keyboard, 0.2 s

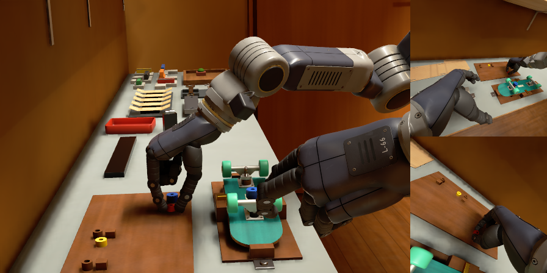R -60 314 814, -9 100 0, -100 -9 -2, 2, tips 15 35 125, 16 59 126, 7 44 68, -10 42 60, -22 41 54. L 111 210 544, -2 70 71, 100 0 3, 91, tips 15 6 124, 24 -100 125, 6 -101 125, -10 -40 66, -21 -39 59. Base. Camera 331, -1 26 97, 100 3 0

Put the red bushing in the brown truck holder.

R> x2 thumb 0 -2 1 index 0 1 0
